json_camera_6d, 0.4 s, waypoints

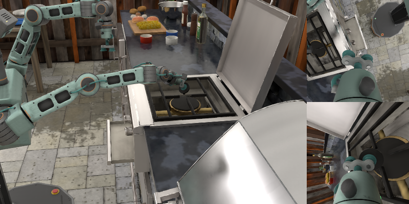R 154 -98 1572, 66 13 74, 10 96 -26, 0. L -214 -241 1508, 4 95 30, -88 -10 46, 40. Camera 1682, 0 -88 -48
{"right": {"position": [0.154, -0.098, 1.572], "rotation": [0.743, -0.248, -0.622, 0.103, 0.960, -0.259], "gripper": 0.000}, "left": {"position": [-0.214, -0.241, 1.508], "rotation": [-0.467, 0.285, -0.837, -0.883, -0.104, 0.457], "gripper": 0.040}}

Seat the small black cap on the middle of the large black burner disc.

{"right": {"position": [0.156, -0.102, 1.581], "rotation": [0.741, -0.244, -0.626, 0.128, 0.966, -0.225], "gripper": 0.000}, "left": {"position": [-0.214, -0.241, 1.507], "rotation": [-0.467, 0.284, -0.837, -0.883, -0.103, 0.457], "gripper": 0.040}}
